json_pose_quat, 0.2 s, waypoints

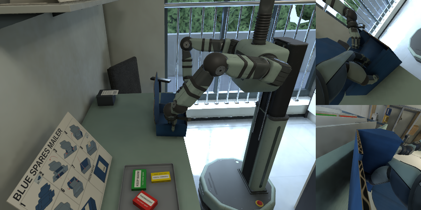R 496 -113 40, 82 -1 -57, 2 100 0, 0, tips 13 31 104, 18 41 105, 3 41 104, -10 39 101. L 487 107 52, -1 -8 -100, 11 99 -8, 33, tips 12 -16 104, 17 -60 105, 3 -62 104, -11 -60 102. Base. Camera 599 1022 693, -3 -88 -48, -100 5 -2
{"right": {"position": [0.496, -0.113, 0.040], "rotation": [0.466, 0.007, 0.885, -0.002], "gripper": 0.000, "thumb": [0.013, 0.031, 0.104], "index": [0.018, 0.041, 0.105], "middle": [0.003, 0.041, 0.104], "ring": [-0.010, 0.039, 0.101]}, "left": {"position": [0.487, 0.107, 0.052], "rotation": [0.001, -0.056, -0.998, 0.039], "gripper": 0.033, "thumb": [0.012, -0.016, 0.104], "index": [0.017, -0.060, 0.105], "middle": [0.003, -0.062, 0.104], "ring": [-0.011, -0.060, 0.102]}, "base": [0.000, 0.000, 0.000]}

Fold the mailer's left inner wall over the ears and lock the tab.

{"right": {"position": [0.497, -0.112, 0.038], "rotation": [0.469, 0.006, 0.883, -0.002], "thumb": [0.017, 0.058, 0.091], "index": [0.015, 0.020, 0.094], "middle": [0.004, 0.037, 0.101], "ring": [-0.009, 0.033, 0.098]}, "left": {"position": [0.488, 0.109, 0.040], "rotation": [0.000, -0.056, -0.998, 0.002], "gripper": 0.016, "thumb": [0.013, -0.030, 0.102], "index": [0.017, -0.055, 0.105], "middle": [0.003, -0.058, 0.104], "ring": [-0.011, -0.057, 0.102]}, "base": [0.000, 0.000, -0.001]}
